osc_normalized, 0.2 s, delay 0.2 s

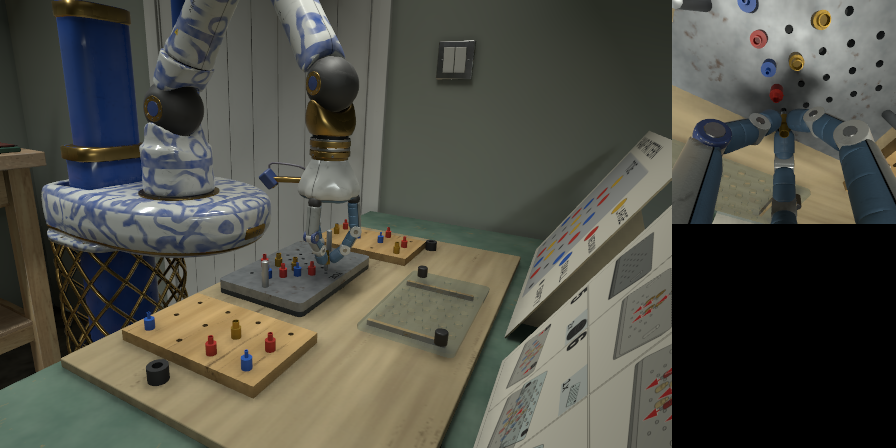R 454 -71 66, -1 0 -100, 1 100 0, 7, tips 0 -11 146, 10 5 146, -10 6 146. Base. Camera 764 -625 301, -45 85 -28, 88 48 3

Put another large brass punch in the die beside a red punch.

[0.005, -0.003, -0.021, 0.000, 0.000, 0.000, 1.00, 0.000, 0.000, 0.000, 0.000, 0.000, 0.000, -0.007, -0.001, 0.002, 0.000, 0.000, 0.000]
